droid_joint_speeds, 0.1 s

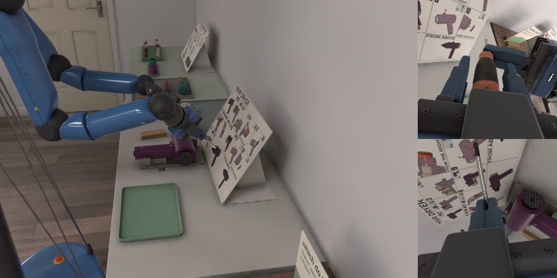R joints 32 3 103 34 -75 59, 551 -371 208, 69 20 -69, -72 9 -69, 5. L joints -39 27 60 60 -38 -25, 540 -308 231, 26 -90 -35, -65 -43 62, 50. Torso joints 843. Base. Camera -22 -1294 802, 48 73 -49, 84 -55 1

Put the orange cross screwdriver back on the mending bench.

[0.01, 0.01, -0.02, 0.01, 0.00, -0.01, 1.00, 0.16, -0.37, 0.73, -0.24, -0.33, 0.32, 0.47, 0.000, 0.000, 0.000, 0.00]
